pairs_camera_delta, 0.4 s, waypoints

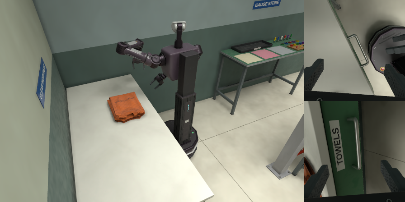R 13 -168 2121, -74 67 10, 55 51 66, 85. L -138 -349 2011, 3 80 60, 99 5 -12, 100. Base. Camera 1921, -3 -80 -60

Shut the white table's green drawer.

R: position x=+42 y=-61 z=-19 rotation rx=-0.2 ry=+0.4 rz=+0.5 grip=+20 | L: position x=+0 y=+0 z=+1 rotation rx=+0.0 ry=+0.0 rz=+0.1 grip=+8 | base forward=+0 left=+0 turn_left=+0.0
